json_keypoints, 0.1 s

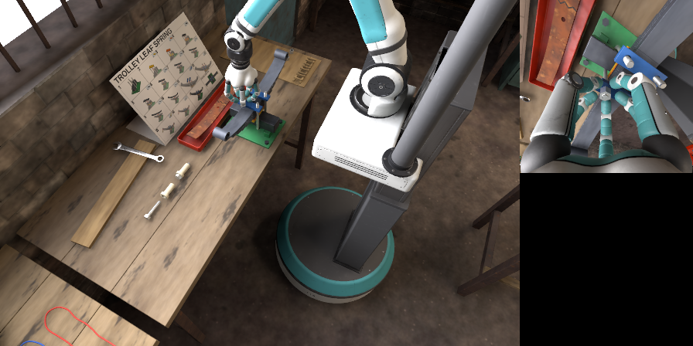R 484 35 1020, 0 0 -100, -91 41 0, 30, tips 0 -23 146, 21 -7 146, 14 18 146, -14 18 146, -22 -7 146. Base. Camera 34 795 1923, 24 -47 -85, -89 -45 0
{"arm": {"points": [484.1, 35.5, 1139.6, 506.4, 24.9, 1019.6, 461.3, 45.2, 1019.6], "thumb": [0.0, -22.6, 146.3], "index": [21.3, -6.9, 146.4], "middle": [13.7, 18.3, 146.1], "ring": [-13.6, 18.3, 146.3], "little": [-21.9, -7.4, 146.4]}, "base": [0.0, 0.0, 0.000]}

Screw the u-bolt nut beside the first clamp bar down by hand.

{"arm": {"points": [484.3, 35.4, 1138.8, 502.9, 25.9, 1018.8, 465.1, 43.8, 1018.8], "thumb": [0.0, -19.3, 146.3], "index": [17.7, -6.0, 146.3], "middle": [10.7, 15.3, 146.1], "ring": [-10.9, 15.6, 146.3], "little": [-18.3, -5.5, 146.3]}, "base": [0.0, 0.0, 0.001]}
